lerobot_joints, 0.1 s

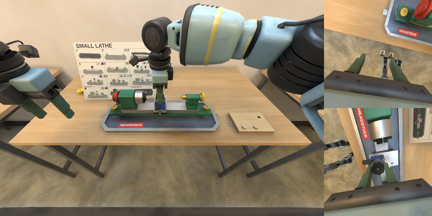R joints 136 6 -100 73 109 -88 -27, 540 9 156, 0 0 -100, 100 4 0, 34. L joints 141 64 -88 122 110 -104 -120, 396 297 211, 1 0 -100, 1 -100 0, 69. Torso joints 396. Base. Head 0 46. Camera 198 0 440, 69 0 -72, 0 -100 0
{"right_j1.pos": 135.8, "right_j2.pos": 6.2, "right_j3.pos": -100.1, "right_j4.pos": 73.4, "right_j5.pos": 109.5, "right_j6.pos": -87.7, "right_j7.pos": -27.3, "right_grip.pos": 31, "left_j1.pos": 140.9, "left_j2.pos": 64.5, "left_j3.pos": -88.0, "left_j4.pos": 121.7, "left_j5.pos": 110.5, "left_j6.pos": -103.6, "left_j7.pos": -119.7, "left_grip.pos": 62, "t1.pos": 395.9, "forward.pos": 0.0, "left.pos": 0.0, "turn_left.pos": 0.0, "pan.pos": 0.0, "tilt.pos": 46.3}

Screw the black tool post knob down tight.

{"right_j1.pos": 137.7, "right_j2.pos": 6.0, "right_j3.pos": -103.2, "right_j4.pos": 73.6, "right_j5.pos": 112.2, "right_j6.pos": -85.6, "right_j7.pos": 2.4, "right_grip.pos": 22, "left_j1.pos": 140.9, "left_j2.pos": 64.4, "left_j3.pos": -88.0, "left_j4.pos": 121.7, "left_j5.pos": 110.5, "left_j6.pos": -103.6, "left_j7.pos": -119.6, "left_grip.pos": 62, "t1.pos": 396.1, "forward.pos": 0.2, "left.pos": -0.1, "turn_left.pos": 0.0, "pan.pos": 0.0, "tilt.pos": 46.3}
